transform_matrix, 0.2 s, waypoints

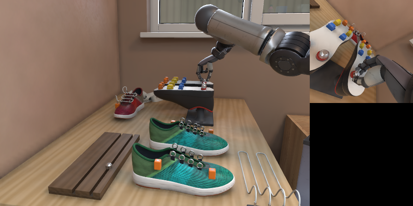R -112 -589 172, 0 0 -100, 34 -94 0, 14, tips 12 25 105, 21 51 106, 5 51 105, -8 34 55. Base. Camera 855 111 382, -66 -70 -27, -73 68 0
matrix: 0.939 0.344 -0.004 -0.112 0.344 -0.939 0.001 -0.589 -0.003 -0.002 -1.000 0.172; gripper: 0.014; thumb: 0.012 0.025 0.105; index: 0.021 0.051 0.106; middle: 0.005 0.051 0.105; ring: -0.008 0.034 0.055
base: 0.000 0.000 0.000

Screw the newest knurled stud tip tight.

matrix: 0.957 0.292 -0.003 -0.111 0.292 -0.957 0.003 -0.588 -0.002 -0.003 -1.000 0.172; gripper: 0.012; index: 0.020 0.050 0.106; middle: 0.005 0.047 0.105
